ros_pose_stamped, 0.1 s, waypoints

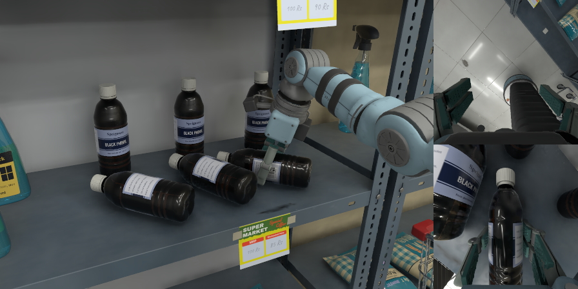R 457 -640 28, 28 -14 -95, -1 -99 14, 54. L 552 212 5, 0 0 -100, 0 -100 0, 120. Camera 319 59 372, 31 -87 -38, -94 -34 1
right_pose: {position: {x: 0.4574, y: -0.6396, z: 0.0283}, orientation: {x: 0.987, y: 0.003, z: 0.144, w: 0.071}}
right_gripper: {position: 0.0536}
left_pose: {position: {x: 0.5518, y: 0.2121, z: 0.0045}, orientation: {x: -1.000, y: 0.000, z: 0.000, w: 0.000}}
left_gripper: {position: 0.1200}

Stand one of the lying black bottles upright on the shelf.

right_pose: {position: {x: 0.4559, y: -0.6422, z: 0.0369}, orientation: {x: 0.982, y: 0.018, z: 0.172, w: 0.069}}
right_gripper: {position: 0.0362}
left_pose: {position: {x: 0.5518, y: 0.2121, z: 0.0047}, orientation: {x: -1.000, y: 0.000, z: 0.000, w: 0.000}}
